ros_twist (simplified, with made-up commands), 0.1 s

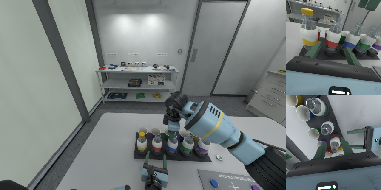R 535 -35 226, 8 -4 -100, -100 -2 -8, 47. L 467 25 107, 98 3 -18, 3 -100 -2, 76. Base. Camera 172 23 646, 84 22 -49, 25 -97 0

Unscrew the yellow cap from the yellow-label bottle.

right_twist: {linear: {x: 0.011, y: 0.141, z: 0.001}, angular: {x: 0.03, y: 0.30, z: -0.23}}
right_gripper: {position: 0.047}
left_twist: {linear: {x: 0.000, y: 0.000, z: 0.000}, angular: {x: 0.00, y: 0.00, z: 0.00}}
left_gripper: {position: 0.076}
cmd_vel: {linear: {x: 0.000, y: 0.000}, angular: {z: 0.00}}
